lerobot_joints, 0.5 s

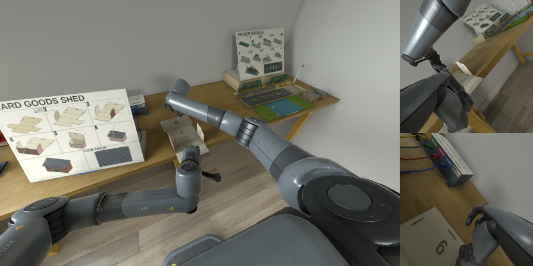R joints 60 30 -50 67 40 -64 27, 760 -128 39, 2 -14 -99, 96 27 -2, 27, tips 17 16 108, 27 77 109, 6 44 74, -13 40 66. L joints 53 26 -88 117 -4 -83 91, 440 -128 4, 29 -10 -95, -90 30 -31, 0, tips 24 -44 81, 23 -47 124, 6 -44 75, -13 -40 67. Torso joints 564. Base. Head -21 46. Camera 125 -29 520, 65 -25 -72, -36 -93 0
{"right_j1.pos": 59.9, "right_j2.pos": 30.2, "right_j3.pos": -50.1, "right_j4.pos": 66.8, "right_j5.pos": 39.9, "right_j6.pos": -63.5, "right_j7.pos": 26.6, "right_grip.pos": 28, "right_thumb_x.pos": 17.3, "right_thumb_y.pos": 16.4, "right_thumb_z.pos": 107.9, "right_index_x.pos": 26.7, "right_index_y.pos": 76.5, "right_index_z.pos": 108.8, "right_middle_x.pos": 5.6, "right_middle_y.pos": 43.8, "right_middle_z.pos": 74.5, "right_ring_x.pos": -13.1, "right_ring_y.pos": 40.3, "right_ring_z.pos": 66.2, "left_j1.pos": 52.6, "left_j2.pos": 25.7, "left_j3.pos": -88.0, "left_j4.pos": 116.8, "left_j5.pos": -4.3, "left_j6.pos": -83.4, "left_j7.pos": 91.0, "left_grip.pos": 0, "left_thumb_x.pos": 23.8, "left_thumb_y.pos": -44.2, "left_thumb_z.pos": 80.5, "left_index_x.pos": 23.5, "left_index_y.pos": -47.2, "left_index_z.pos": 123.8, "left_middle_x.pos": 5.6, "left_middle_y.pos": -43.9, "left_middle_z.pos": 74.8, "left_ring_x.pos": -13.1, "left_ring_y.pos": -40.4, "left_ring_z.pos": 66.7, "t1.pos": 563.8, "forward.pos": 0.0, "left.pos": 0.0, "turn_left.pos": 0.0, "pan.pos": -21.1, "tilt.pos": 46.0}

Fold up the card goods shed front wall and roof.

{"right_j1.pos": 59.5, "right_j2.pos": 27.8, "right_j3.pos": -52.2, "right_j4.pos": 62.9, "right_j5.pos": 37.1, "right_j6.pos": -61.8, "right_j7.pos": 28.0, "right_grip.pos": 30, "right_thumb_x.pos": 17.4, "right_thumb_y.pos": 15.2, "right_thumb_z.pos": 108.0, "right_index_x.pos": 26.5, "right_index_y.pos": 77.1, "right_index_z.pos": 108.7, "right_middle_x.pos": 5.6, "right_middle_y.pos": 43.9, "right_middle_z.pos": 74.8, "right_ring_x.pos": -13.1, "right_ring_y.pos": 40.3, "right_ring_z.pos": 66.4, "left_j1.pos": 52.6, "left_j2.pos": 25.7, "left_j3.pos": -88.0, "left_j4.pos": 116.7, "left_j5.pos": -4.4, "left_j6.pos": -83.3, "left_j7.pos": 91.0, "left_grip.pos": 0, "left_thumb_x.pos": 23.8, "left_thumb_y.pos": -43.8, "left_thumb_z.pos": 79.9, "left_index_x.pos": 23.5, "left_index_y.pos": -46.8, "left_index_z.pos": 124.0, "left_middle_x.pos": 5.6, "left_middle_y.pos": -43.7, "left_middle_z.pos": 74.6, "left_ring_x.pos": -13.1, "left_ring_y.pos": -40.1, "left_ring_z.pos": 66.8, "t1.pos": 563.8, "forward.pos": 0.0, "left.pos": 0.0, "turn_left.pos": 0.0, "pan.pos": -20.9, "tilt.pos": 46.0}
